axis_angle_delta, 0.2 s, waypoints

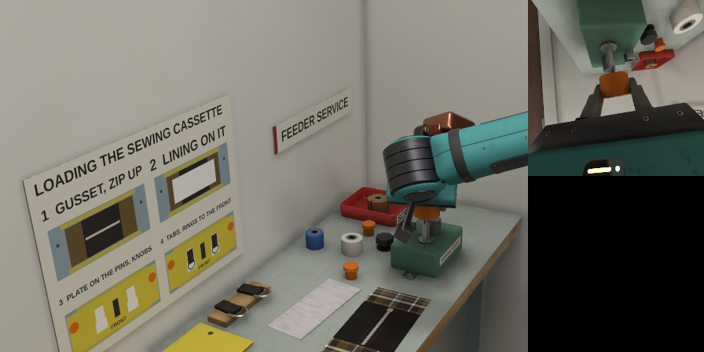R 573 64 124, 35 -71 -61, 90 44 -1, 44. Camera -63 1067 661, 67 -64 -37, -71 -70 -7

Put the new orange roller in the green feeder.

position: 0.0 0.0 -0.7; rotation: 0.88 -0.48 -0.04 0.4; gripper: 3.4
